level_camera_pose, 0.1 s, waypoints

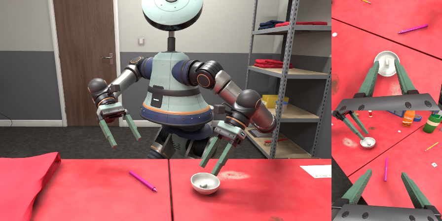R -124 292 673, 51 64 -57, -74 0 -67, 80. L 130 336 585, -52 80 -31, -51 0 86, 41. Camera 405, 0 27 96, 100 -1 0
R469573418551564443426500433080 L532584396448580469449500586041

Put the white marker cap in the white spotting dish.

L536574398448580469449500586062
